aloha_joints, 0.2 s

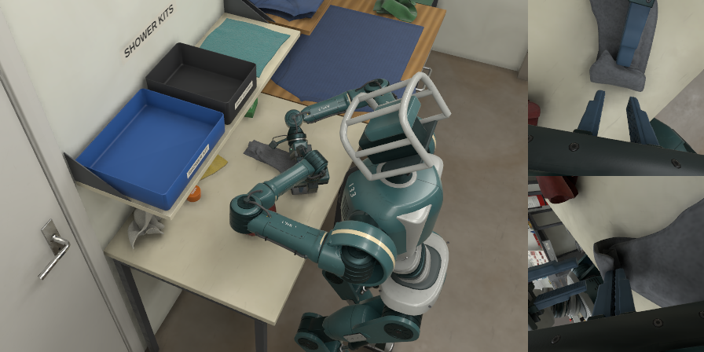R joints 60 61 -79 98 -51 80 -9, 346 -187 817, -46 67 -58, 33 -48 -81, 2. L joints 90 0 -99 111 -110 71 -121, 310 -131 849, 18 -27 -94, -83 -56 0, 30. Torso joints 319. Base. Camera -55 982 2255, 28 -59 -76, -91 -41 -1
[1.569, 0.003, -1.729, 1.938, -1.917, 1.238, -2.115, 0.28, 1.044, 1.056, -1.378, 1.702, -0.890, 1.389, -0.160, 0.02, 0.319, 0.000, 0.000, 0.000]

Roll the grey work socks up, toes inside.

[1.562, -0.019, -1.732, 1.910, -1.922, 1.231, -2.119, 0.28, 1.039, 1.053, -1.377, 1.688, -0.886, 1.394, -0.171, 0.03, 0.319, 0.000, 0.000, 0.000]
